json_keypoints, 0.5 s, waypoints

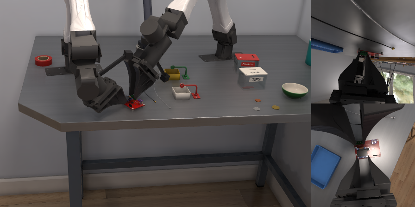R 363 -209 24, -16 50 -85, 92 39 5, 26. L 341 -161 23, 27 -69 -68, 93 36 0, 19. Camera 1465 -523 611, -83 32 -46, 33 94 5
{"right": {"points": [382.5, -269.0, 125.7, 341.8, -217.8, 22.5, 384.2, -200.0, 24.8]}, "left": {"points": [309.3, -78.7, 104.0, 359.3, -154.0, 22.8, 323.0, -168.1, 22.8]}}

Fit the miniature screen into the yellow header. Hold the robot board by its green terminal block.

{"right": {"points": [381.8, -268.5, 126.3, 334.9, -220.6, 22.2, 391.1, -197.2, 25.5]}, "left": {"points": [309.8, -78.6, 104.7, 366.0, -151.4, 22.9, 315.5, -170.4, 23.0]}}
